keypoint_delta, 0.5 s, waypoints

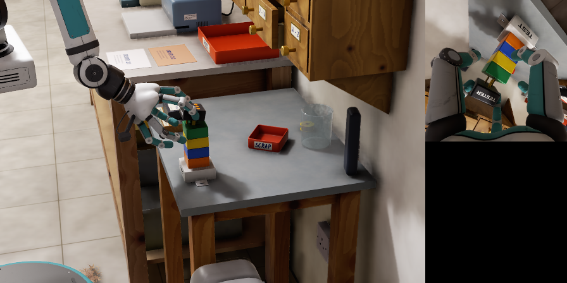R -98 730 1537, 78 61 14, -2 -20 98, 93, tips 0 -56 147, 53 -17 147, 33 46 147, -27 43 146, -50 -19 146. Base. Camera 872, -1 45 89, 100 3 0

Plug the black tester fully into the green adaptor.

R507489501480519489484525499t500499500i500500500m500500500r493498500l499506500 B501500500
